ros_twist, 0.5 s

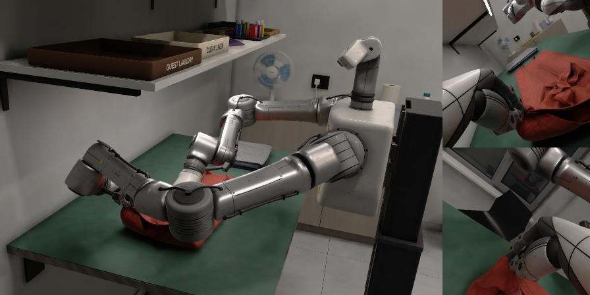R 466 288 102, 0 20 -98, 0 98 20, 0, tips 19 50 132, 27 61 136, 6 57 134, -11 53 131. L 663 276 101, 1 -37 -93, -1 93 -37, 0, tips 19 -52 131, 26 -59 135, 6 -61 136, -11 -54 131. Base. Camera -5 1284 720, 33 -88 -33, -93 -37 6

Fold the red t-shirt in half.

right_twist: {linear: {x: -0.002, y: -0.077, z: 0.082}, angular: {x: 0.34, y: -0.01, z: -0.05}}
right_gripper: {position: 0.001}
right_thumb: {thumb_x: 0.000, thumb_y: 0.000, thumb_z: 0.000}
right_index: {index_x: 0.001, index_y: -0.002, index_z: 0.000}
right_middle: {middle_x: 0.000, middle_y: 0.000, middle_z: 0.000}
right_ring: {ring_x: 0.000, ring_y: -0.002, ring_z: 0.000}
left_twist: {linear: {x: 0.000, y: -0.074, z: 0.081}, angular: {x: -0.30, y: -0.01, z: 0.02}}
left_gripper: {position: 0.000}
left_thumb: {thumb_x: 0.000, thumb_y: 0.000, thumb_z: 0.000}
left_index: {index_x: 0.000, index_y: 0.000, index_z: 0.000}
left_middle: {middle_x: 0.000, middle_y: 0.000, middle_z: 0.000}
left_ring: {ring_x: 0.000, ring_y: 0.000, ring_z: 0.000}
cmd_vel: {linear: {x: 0.000, y: 0.000}, angular: {z: 0.000}}
